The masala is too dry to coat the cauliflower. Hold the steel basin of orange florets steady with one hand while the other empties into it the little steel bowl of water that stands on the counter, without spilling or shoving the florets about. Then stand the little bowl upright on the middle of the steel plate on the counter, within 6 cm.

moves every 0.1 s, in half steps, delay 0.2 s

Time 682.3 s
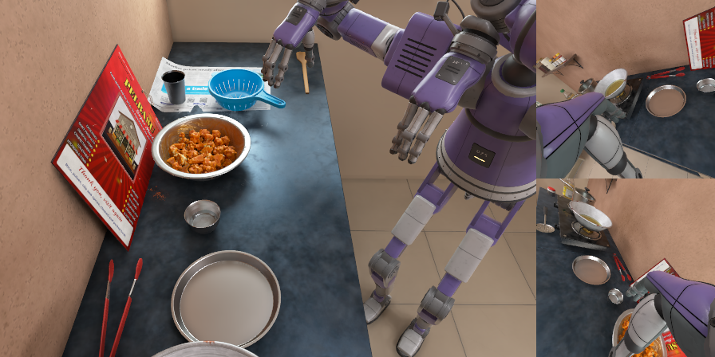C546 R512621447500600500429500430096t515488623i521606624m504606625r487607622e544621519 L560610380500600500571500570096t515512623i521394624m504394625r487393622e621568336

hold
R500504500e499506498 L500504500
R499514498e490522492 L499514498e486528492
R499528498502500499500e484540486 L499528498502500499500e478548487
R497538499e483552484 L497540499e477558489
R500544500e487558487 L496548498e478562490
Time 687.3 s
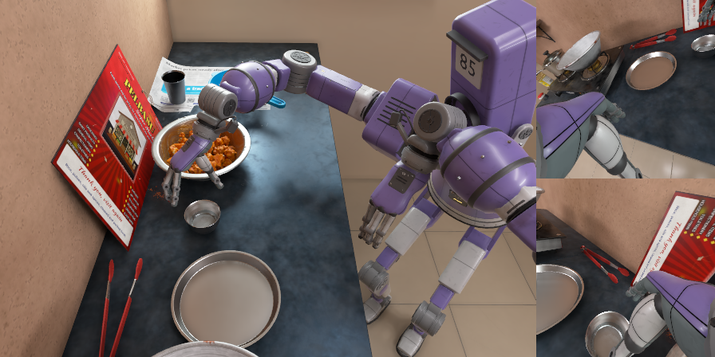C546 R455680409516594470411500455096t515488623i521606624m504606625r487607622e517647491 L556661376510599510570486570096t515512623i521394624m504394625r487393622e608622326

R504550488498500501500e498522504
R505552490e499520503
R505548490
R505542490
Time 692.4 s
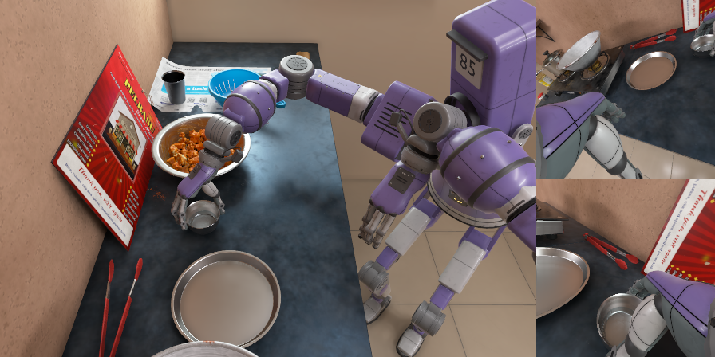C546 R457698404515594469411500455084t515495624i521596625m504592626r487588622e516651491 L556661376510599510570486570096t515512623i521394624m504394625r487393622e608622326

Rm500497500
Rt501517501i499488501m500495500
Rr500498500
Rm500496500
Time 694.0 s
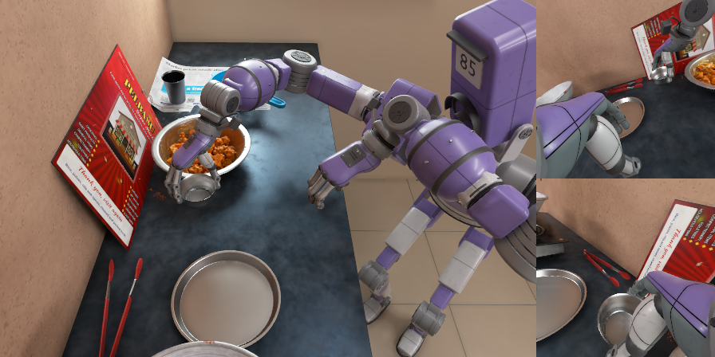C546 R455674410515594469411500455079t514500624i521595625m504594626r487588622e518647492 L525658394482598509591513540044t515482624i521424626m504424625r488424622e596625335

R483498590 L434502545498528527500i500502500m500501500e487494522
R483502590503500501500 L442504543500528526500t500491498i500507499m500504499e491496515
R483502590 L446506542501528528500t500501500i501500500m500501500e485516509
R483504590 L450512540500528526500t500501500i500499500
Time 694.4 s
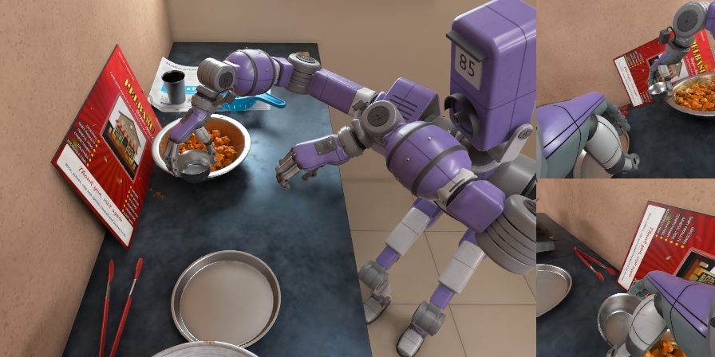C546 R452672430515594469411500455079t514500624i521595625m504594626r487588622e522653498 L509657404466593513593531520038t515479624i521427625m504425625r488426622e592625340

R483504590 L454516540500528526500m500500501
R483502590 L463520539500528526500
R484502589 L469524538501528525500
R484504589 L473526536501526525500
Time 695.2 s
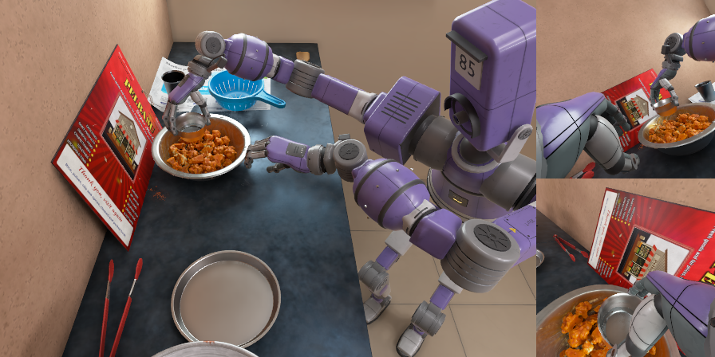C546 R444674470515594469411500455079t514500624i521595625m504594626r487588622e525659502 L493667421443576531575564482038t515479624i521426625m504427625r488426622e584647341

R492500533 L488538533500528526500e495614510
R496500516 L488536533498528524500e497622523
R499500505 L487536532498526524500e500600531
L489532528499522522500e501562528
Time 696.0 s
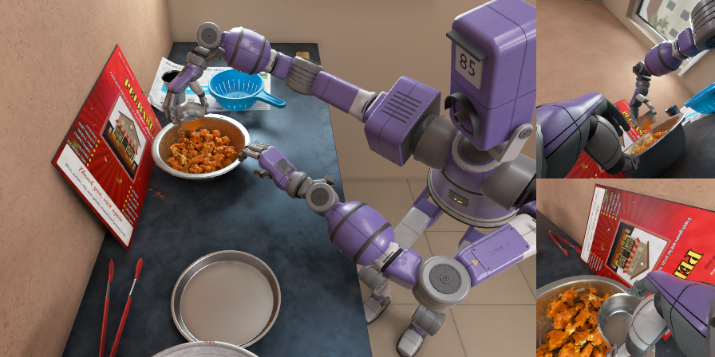C546 R442674478515594470411500455079t514500624i521595625m504594626r487588622e524656501 L488679434435557551542582461038t515479624i521426625m504427625r488426622e582679348

hold
hold
L494504506501500497500
Rt500516501i500488501 L487512510
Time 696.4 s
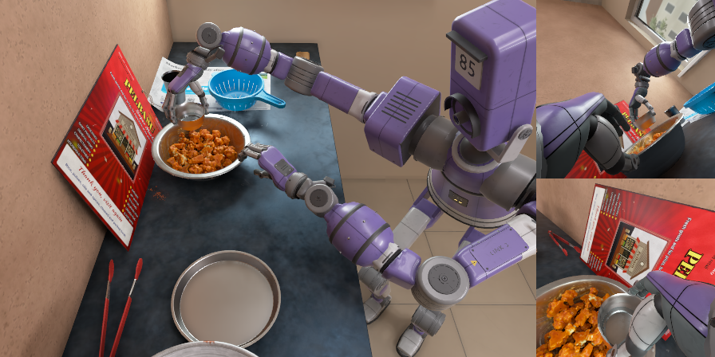C546 R442674478515594470411500455079t514500624i521595625m504594626r487588622e524656501 L488679434435557551542582461038t515479624i521426625m504427625r488426622e582679348

L476520519
L469528526502500499500
L469528526
L471526522
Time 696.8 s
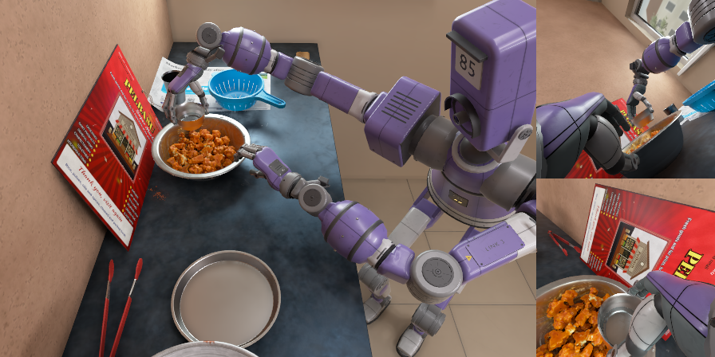C546 R442674478515594470411500455079t514500624i521594625m504594626r487588622e524656501 L483683438436558551543582461038t515479624i521426625m504427625r488426622e579680354

L480518517
L487510510
L495504503
hold
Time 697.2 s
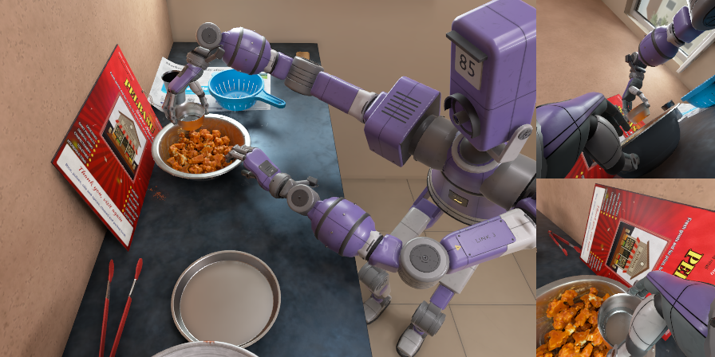C546 R442674478515594470411500455079t514500624i521594625m504594626r487588622e524656501 L479687442436558551543582462038t515479624i521426625m504427625r488426622e577681362

L500500500
Lt500498500i500502500m500503500r500503500
Lt500496500i500504500m500505500r500505500
Li500504500m500505500r500505500
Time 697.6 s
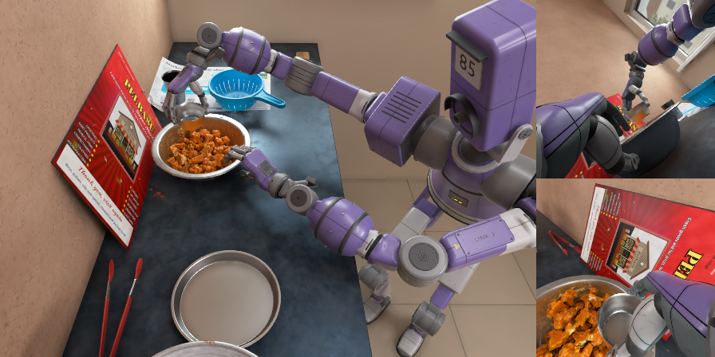C546 R442674478515594470411500455079t514500624i521594625m504594626r487588622e524656501 L479688442436558551543582462038t515479624i521427625m504427625r488426622e577681362

Lt500496500i500505500m500505500r500505500
Rt502516501 Lt500497500i500504500m500505500r500505500
Lt500497500i500504500m500505500r500505500
Lt500497500i500505500m500505500r500505500
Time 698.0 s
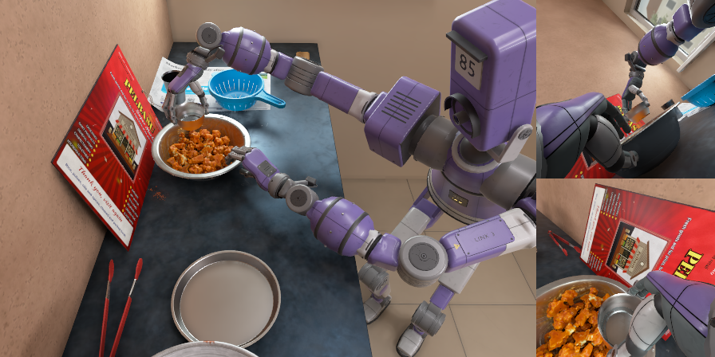C546 R442674478515594470411500455079t514500624i521594625m504594626r487588622e524656501 L479688442436558551543582462027t515475624i521432625m504434626r488433622e577681362

Lt500497500m500505500r500505500
Lt500497500i500505500m500505500r500505500
Lt499496500i500505500m500506500r500505500
Li500505500m500506500r500505500
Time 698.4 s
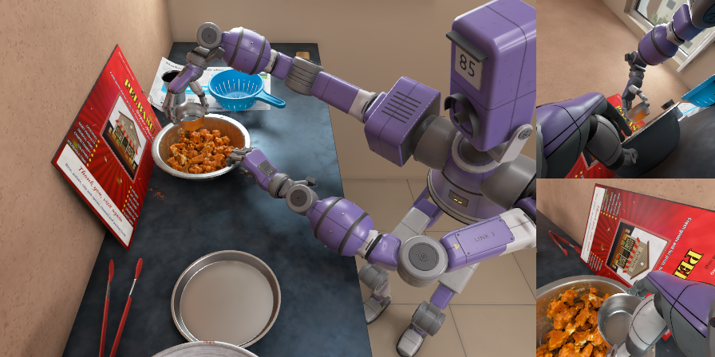C546 R442674478515594470411500455079t515500624i521594625m504594626r487588622e524656501 L479688442436558551543582462018t516471624i521437625m504440626r488439622e577681362

Lt500496500i500505500m500501499r500505500
Lt500496500i500505500m500500499r500505500
Lt500496500i500501500r500505500
Lt500496500r500501500
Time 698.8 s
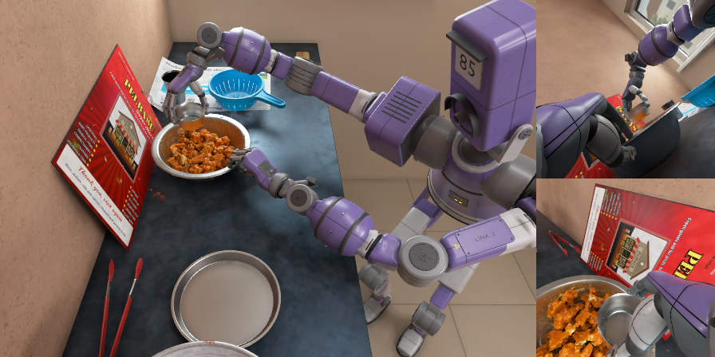C546 R442674478515594470411500455079t515500624i521594625m504594626r487588622e524656501 L479687442436557551543582462010t515466624i521442626m504442625r487445622e577681362

Lt500496500r500500499
Lt500496500
Lt500496500
Lt500496500
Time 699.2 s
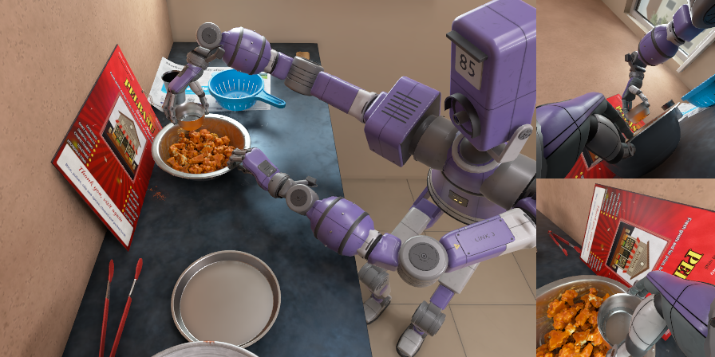C546 R442674478515594470411500455079t515500624i521594625m504594626r487588622e524656501 L479687442436557551543582462006t515462624i521442626m504442625r487445622e577681362

Lt500499500i500502499
Lt500497498i500505498m500502499
Lt501493497i500507498m500503499r500502499
Lt501490496i499508497m500504498
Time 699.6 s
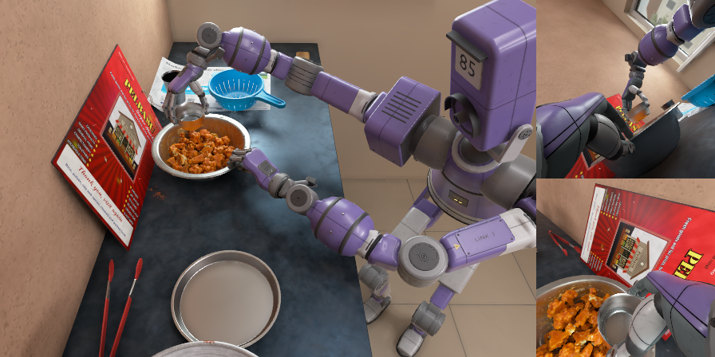C546 R442674478515594470411500455079t515500624i521594625m504594626r487588622e524656501 L479687442436557551543582462004t515461624i521442626m504442625r487444622e577681362

Lm500503499
Li499507498
hold
hold
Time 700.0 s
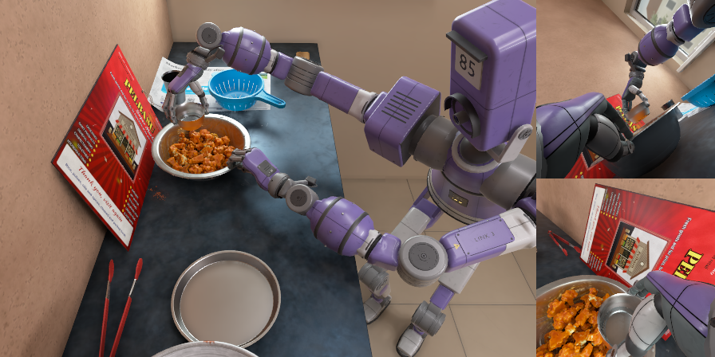C546 R442674478515594470411500455079t515500624i521594625m504594626r487588622e524656501 L479687442436557551543582462003t515460624i520443625m504442625r487445621e577681362

R500498500504500500500
R500494500511500498500
R499490498522500498500t500516501
R496488498531500497500
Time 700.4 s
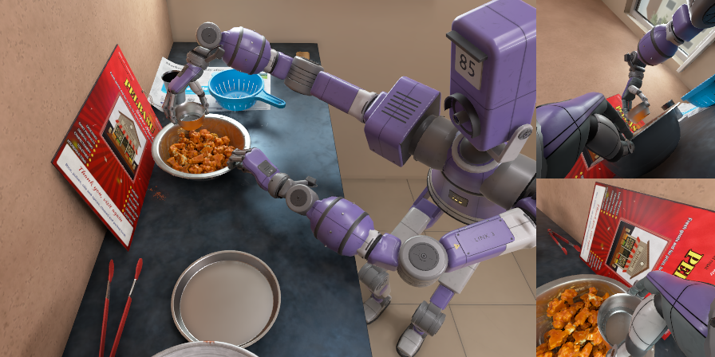C546 R442674478515595473411502455079t515500624i521594625m504594626r487588622e523655501 L479687442436557551543582462003t515460624i520443626m504442625r487445621e577681362

R498488497536500497500
R500490496537500499500
R500490493537500499500
R499490491536500497500
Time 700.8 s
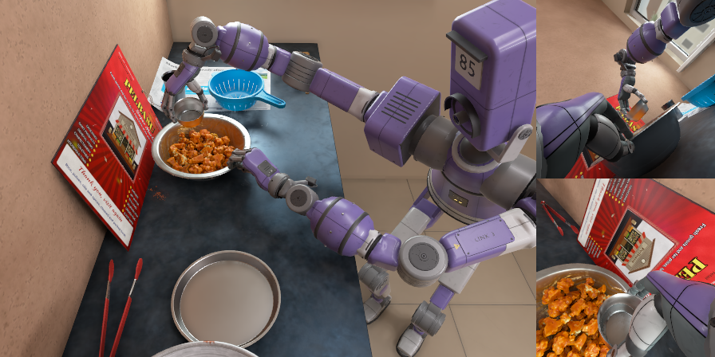C546 R442671479517599499411515457079t514500624i521594625m504594626r487588622e521650497 L479687442436557551543582462003t515460624i521443626m504442625r487445621e577681362

R499492491536500497500
R499494491537500499500
R498496489534500498500
R498496489533500496500
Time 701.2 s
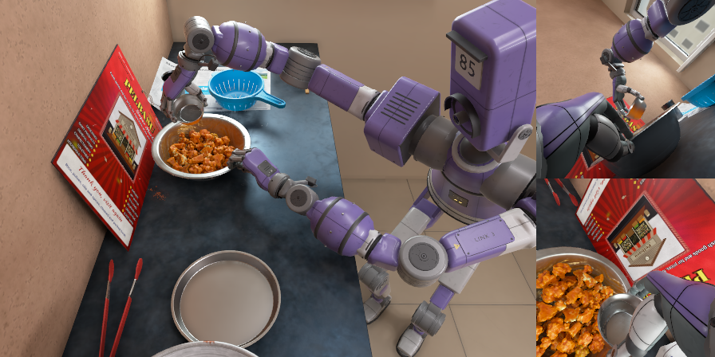C546 R442670478519594529411529465079t514500624i521594625m504594626r487588622e519645493 L479687442436557551543582462003t515460624i521443626m504442625r487445621e577681362

R501498490531500497500
R500500488529500498500
R498500489528500499500
R498500489528498499500
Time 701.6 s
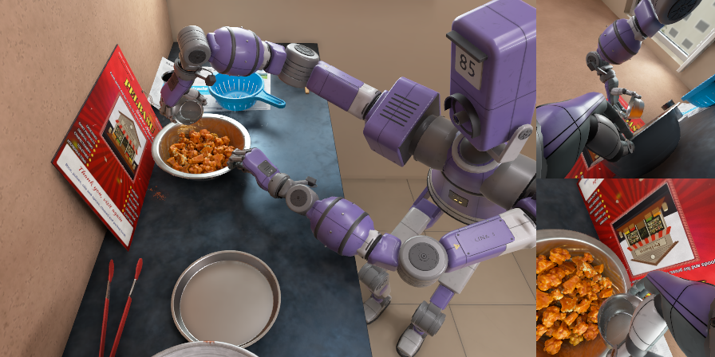C546 R442669477520586548412537472079t514500624i521594625m504594626r487588622e517641489 L479687442436557551543582462003t515460624i521443626m504442625r487445621e577681362

R501502490527498498500
R500504488527500498500
R498506489529500498500
R499504487529500498500
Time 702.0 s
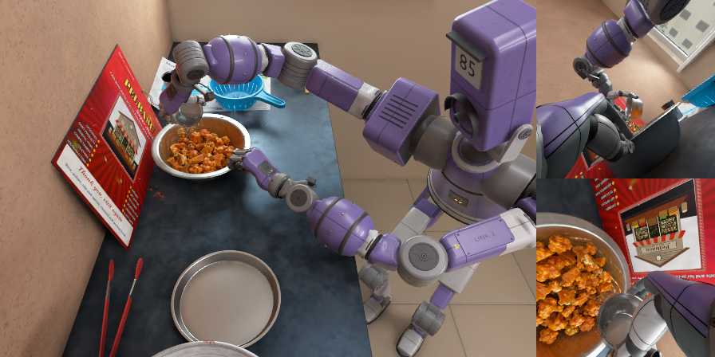C546 R442669475521571567412544481079t514500624i521594625m504594626r487588622e515638484 L479687442436557551543582462003t515460624i521443626m504442625r487445621e577681362

R500506488527500498500
R500508488527500498500
R497508488528500499500
R499508487528500499500
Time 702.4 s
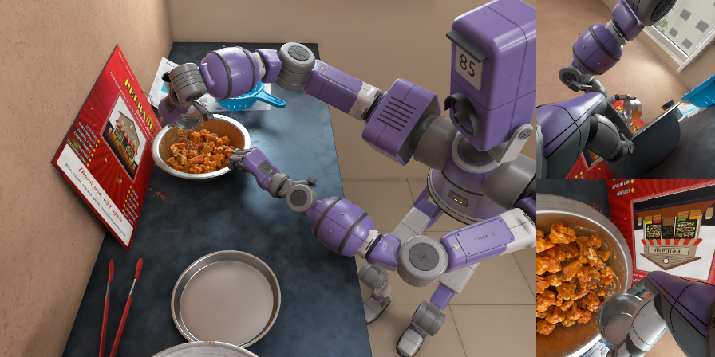C546 R442670473522557579413548490079t514500624i521594625m504594626r487588622e513636478 L479687442436557551543582462003t515460624i521443626m504442625r487445621e577681362

R500508488527500498500 Lt500491497
R500510488528500497500
R499510487527500498500
R499510487528500499500
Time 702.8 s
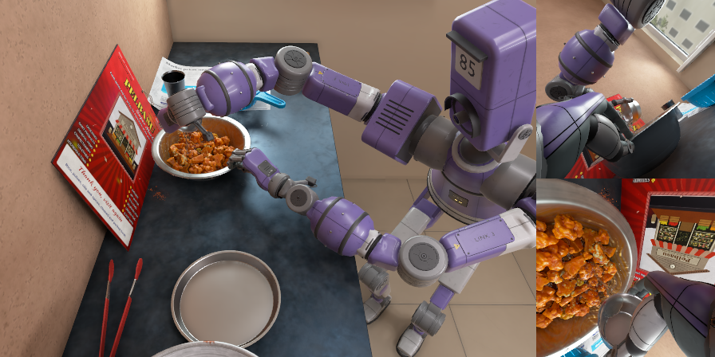C546 R442671471522539589413550500079t514500624i521594625m504594626r487588622e511635470 L479687442436557551543582462003t515460624i521443626m504442625r487445621e577681362

R498506489528500499500
R498502489527500498500
R499502491520500497500
R501502495513500499500
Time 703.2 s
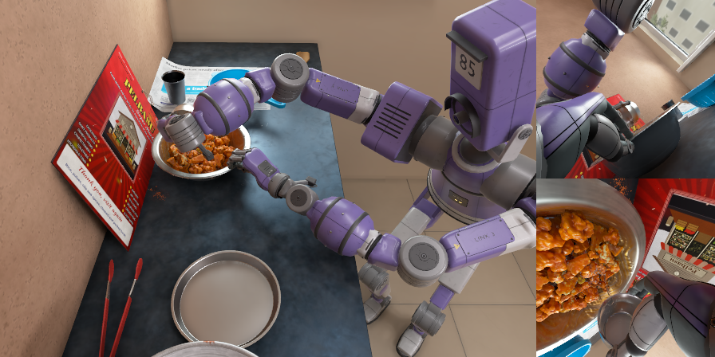C546 R441672469523519596414549511079t514500624i521594625m504594626r487588622e509636463 L479687442436557551543582462003t515460624i521443626m504442625r487445621e577681362

R501500497
Rt502516501i499488501
hold
hold
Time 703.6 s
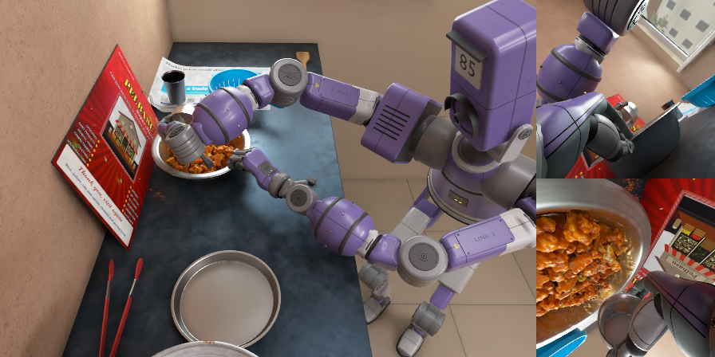C546 R441671468523513596414549514079t514500624i521594625m504594626r487588622e508636460 L479687442436557551543582462003t515460624i521443626m504442625r487445621e577681362

hold
hold
Rt500516501r501499500
hold
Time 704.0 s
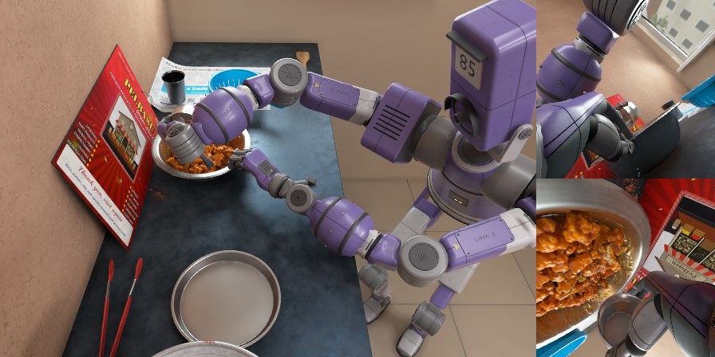C546 R441671468523513596414549514079t515500624i521594625m504594626r487588622e508636460 L479687442436557551543582462003t515460624i521443626m504442625r487445621e577681362

hold
hold
hold
hold
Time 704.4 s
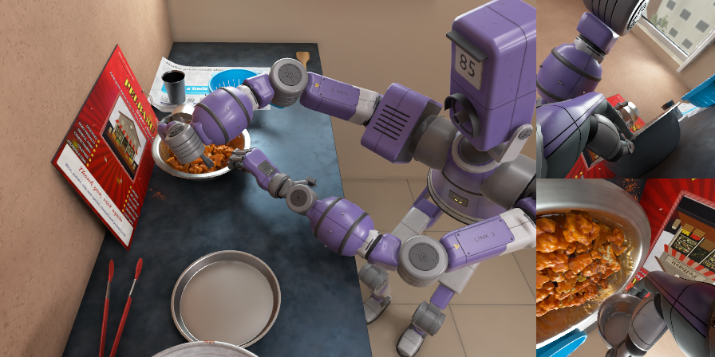C546 R441671468523513596414549514079t515500624i521594625m504594626r488588622e508636460 L479687442436557551543582462003t515460624i521443626m504442625r487445621e577681362

hold
hold
Rt499516500
hold
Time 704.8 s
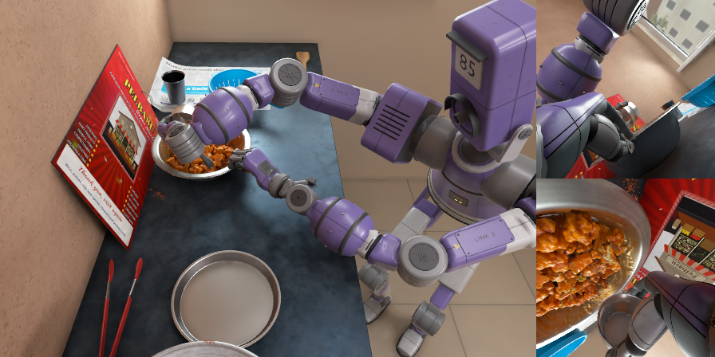C546 R441671468523513596414549514079t515500624i521594625m504594626r488588622e508636460 L479687442436557551543582462003t515460624i521443626m504442625r487445621e577681362

hold
hold
hold
hold
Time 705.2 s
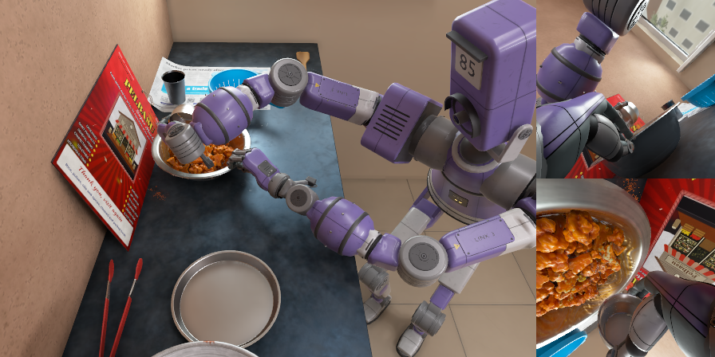C546 R441671468523513596414549514079t514500624i521594625m504594626r488588622e508636460 L479687442436557551543582462003t515460624i521443626m504442625r487445621e577681362

hold
hold
hold
hold
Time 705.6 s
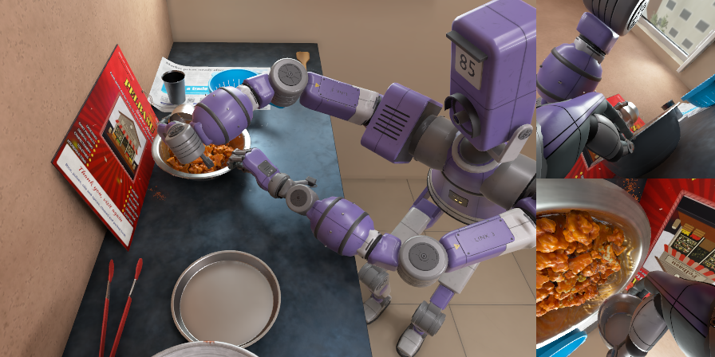C546 R441671468523513596414549514079t514500624i521594625m504594626r488588622e508636460 L479687442436557551543582462003t515460624i521443626m504442625r487445621e577681362

hold
hold
hold
hold
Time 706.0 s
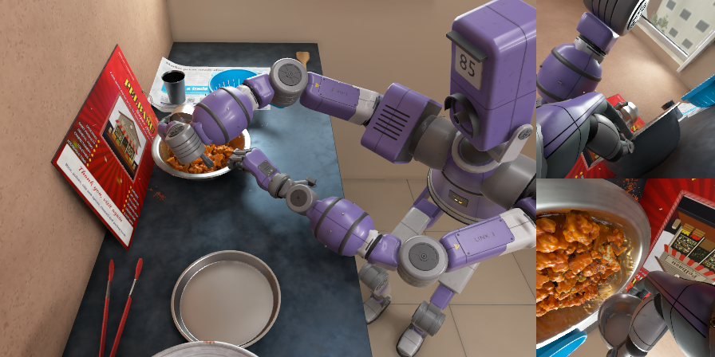C546 R441671468523513596414549514079t514500624i521594625m504594626r488588622e508636460 L479687442436557551543582462003t515460624i521443626m504442625r487445621e577681362

hold
hold
Rt501515501m501497500r499498500
hold
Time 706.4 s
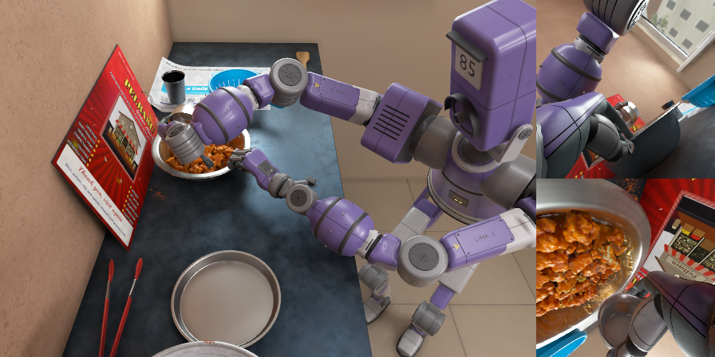C546 R441671468523513596414549514079t514500624i521594625m504594626r488588622e508636460 L479687442436557551543582462003t515460624i521443626m504442625r487445621e577681362

hold
hold
Rr501500500
hold
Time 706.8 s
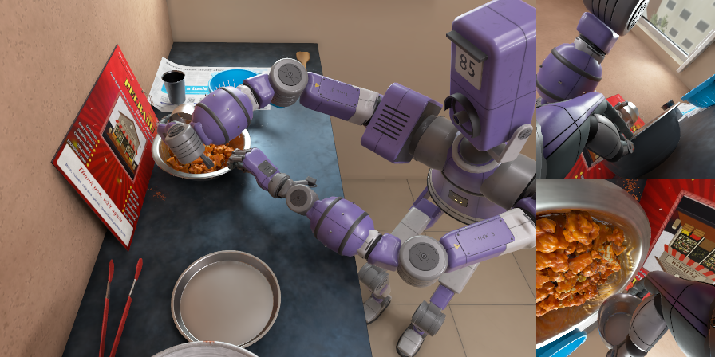C546 R441671468523513596414549514079t514500624i521594625m504594626r487588622e508636460 L479687442436557551543582462003t515460624i521443626m504442625r487445621e577681362

Lt500492497m500504498
hold
hold
Rt501516501m500497500r500498500
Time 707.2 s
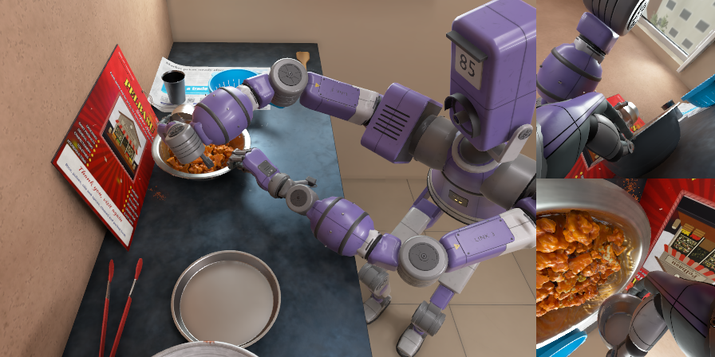C546 R441671468523513596414549514079t514500624i521594625m504594626r488588622e508636460 L479687442436557551543582462003t515460624i520443626m504442625r487445621e577681362

hold
hold
hold
hold
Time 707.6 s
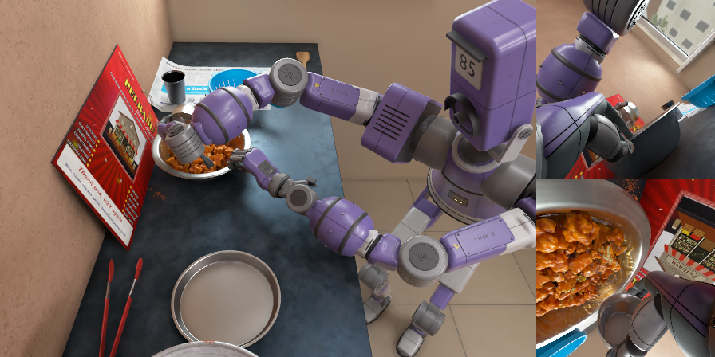C546 R441671468523513596414549514079t515500624i521594625m504594626r488588622e508636460 L479687442436557552543582462003t515460624i520443626m504443625r487445621e577681362

hold
hold
hold
hold
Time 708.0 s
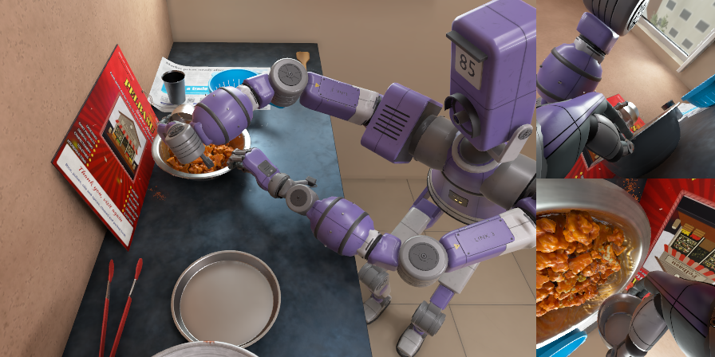C546 R441671468523513596414549514079t515500624i521594625m504594626r488588622e508636460 L479687442436557552543582462003t515460624i520443626m504443625r487445621e577681362

hold
hold
hold
hold
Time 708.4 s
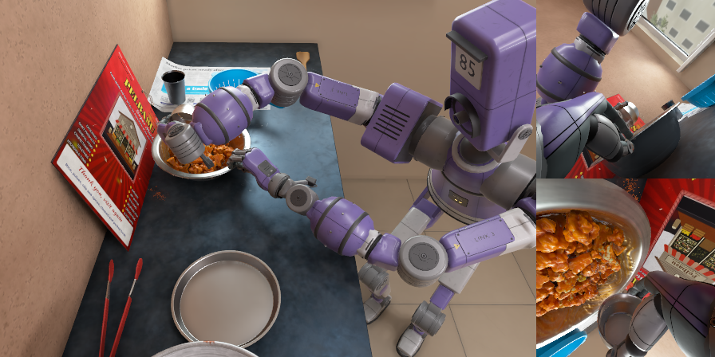C546 R441671468523513596414549514079t515500624i521594625m504594626r488588622e508636460 L479687442436557552543582462003t515460624i520443626m504443625r487445621e577681362

hold
hold
hold
hold
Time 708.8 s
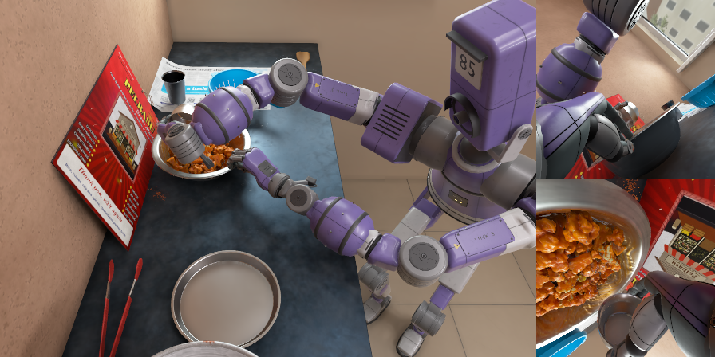C546 R441671468523513596414549514079t515500624i521594625m504594626r488588622e508636460 L479687442436557551543582462003t515460624i520443626m504443625r487445621e577681362

hold
hold
hold
hold
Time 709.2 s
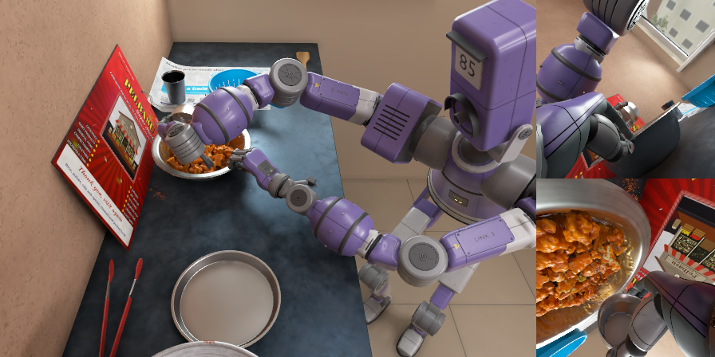C546 R441671468523513596414549514079t515500624i521594625m504594626r488588622e508636460 L479687442436557551543582462003t515460624i520443626m504443625r487445621e577681362

hold
hold
hold
hold
